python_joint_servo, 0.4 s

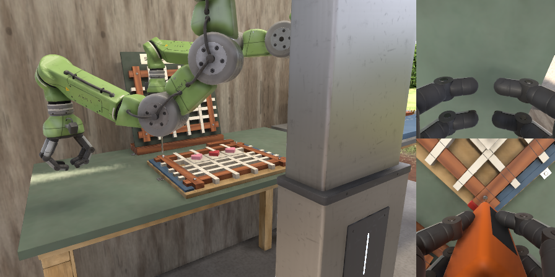R joints -33 50 27 21 139 120 36, 592 138 1044, 0 0 -100, -72 69 0, 19, tips 19 -18 145, 18 18 145, -18 17 145, -18 -18 145. L joints 45 -6 42 79 116 153 -7, 371 485 965, 0 0 -100, -21 98 0, 14, tips 19 15 131, 18 -15 131, -18 -15 131, -18 15 130. Torso joints 816. Base. Camera -432 502 1210, 85 -48 -24, -50 -87 -3
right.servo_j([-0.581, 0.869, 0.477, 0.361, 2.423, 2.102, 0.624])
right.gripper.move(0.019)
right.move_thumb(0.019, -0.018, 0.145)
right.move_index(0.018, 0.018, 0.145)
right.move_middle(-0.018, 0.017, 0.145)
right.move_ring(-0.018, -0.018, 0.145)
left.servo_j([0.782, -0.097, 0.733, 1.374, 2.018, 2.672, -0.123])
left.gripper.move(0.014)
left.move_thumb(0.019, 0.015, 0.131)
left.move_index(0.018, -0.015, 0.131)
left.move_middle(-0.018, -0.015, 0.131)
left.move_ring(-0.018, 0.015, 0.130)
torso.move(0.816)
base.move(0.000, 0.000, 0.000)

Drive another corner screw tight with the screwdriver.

right.servo_j([-0.582, 0.866, 0.459, 0.370, 2.434, 2.082, 0.636])
right.gripper.move(0.004)
right.move_thumb(0.018, 0.004, 0.135)
right.move_index(0.019, -0.015, 0.127)
right.move_middle(-0.017, -0.016, 0.127)
right.move_ring(-0.017, 0.016, 0.126)
left.move_middle(-0.018, -0.015, 0.130)
